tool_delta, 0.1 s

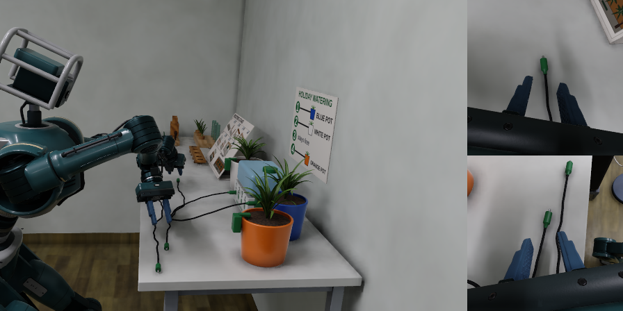R -179 518 1280, 34 74 -58, -86 0 -51, 37. L -209 518 1840, 12 70 70, 99 -1 -16, 37. Base. Camera 584, 2 23 97, 100 -8 0

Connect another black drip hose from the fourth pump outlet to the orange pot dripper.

R498503501498499501500 L500498502502501499500 B500500500
